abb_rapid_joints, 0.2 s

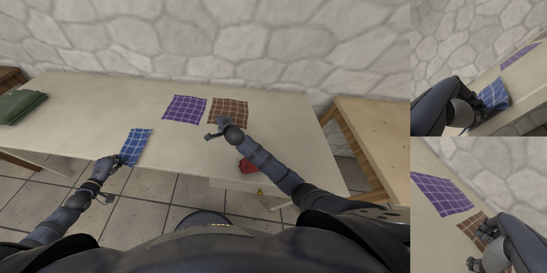R joints 19 25 -40 106 -6 -60 45, 575 -118 877, 34 3 -94, 94 8 34, 40, tips 15 19 125, 21 74 126, 4 74 125, -13 74 121, -28 77 109. L joints -31 51 -3 100 34 14 10, 443 379 829, 63 -15 -76, -74 18 -65, 0, tips 15 -38 126, 22 -50 126, 4 -49 125, -12 -47 122, -28 -49 109. Torso joints 753. Base. Head -5 55. Camera 122 -6 1454, 57 -5 -82, -9 -100 0
T_ROB_R: MoveAbsJ [19.1,24.6,-39.8,105.8,-5.9,-59.6,45.2], vmax, fine, tool0;
T_ROB_R: g_MoveTo 39.7;
T_ROB_R: Set_thumb [15.0,19.3,124.6];
T_ROB_R: Set_index [21.0,74.4,125.5];
T_ROB_R: Set_middle [4.1,73.8,125.3];
T_ROB_R: Set_ring [-12.6,74.3,121.5];
T_ROB_R: Set_little [-27.9,76.9,109.5];
T_ROB_L: MoveAbsJ [-31.0,50.5,-3.2,100.0,34.4,14.1,9.6], vmax, fine, tool0;
T_ROB_L: g_MoveTo 0.0;
T_ROB_L: Set_thumb [14.8,-38.5,125.6];
T_ROB_L: Set_index [21.6,-50.2,125.5];
T_ROB_L: Set_middle [3.8,-49.4,125.1];
T_ROB_L: Set_ring [-12.4,-47.0,121.8];
T_ROB_L: Set_little [-27.5,-48.6,109.3];
Set_torso [753.1];
Set_base [0.0,0.0,0.0];
Set_head [-5.0,55.0];

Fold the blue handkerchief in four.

T_ROB_R: MoveAbsJ [19.1,24.6,-39.8,105.7,-5.9,-59.6,45.2], vmax, fine, tool0;
T_ROB_R: g_MoveTo 40.0;
T_ROB_R: Set_thumb [14.8,19.4,124.6];
T_ROB_R: Set_middle [4.1,73.7,125.4];
T_ROB_R: Set_ring [-12.7,74.2,121.5];
T_ROB_R: Set_little [-27.8,77.1,109.4];
T_ROB_L: MoveAbsJ [-31.4,51.7,-0.7,103.6,35.6,7.9,9.8], vmax, fine, tool0;
T_ROB_L: Set_thumb [16.0,-55.5,119.9];
T_ROB_L: Set_index [20.5,-41.2,121.8];
T_ROB_L: Set_middle [4.3,-46.8,124.1];
T_ROB_L: Set_ring [-12.4,-47.8,121.8];
T_ROB_L: Set_little [-27.5,-48.5,109.3];
